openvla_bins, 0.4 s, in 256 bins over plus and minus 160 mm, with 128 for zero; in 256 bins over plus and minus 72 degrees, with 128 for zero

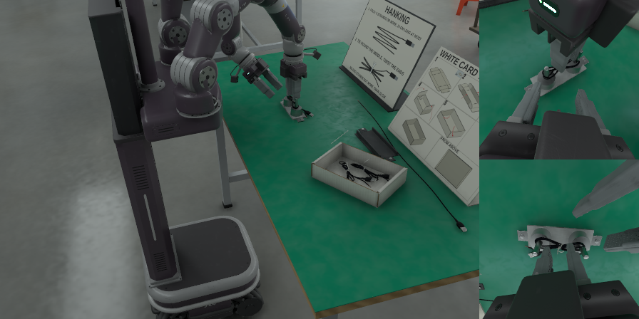R 192 -235 1684, 6 82 56, -49 -47 74, 27. L 126 -254 1716, 70 71 8, -46 53 -71, 60. Base. Camera 838, -7 -82 -56

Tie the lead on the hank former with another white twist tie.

129 132 131 128 128 128 0 128 128 128 128 128 128 163 128 128 128
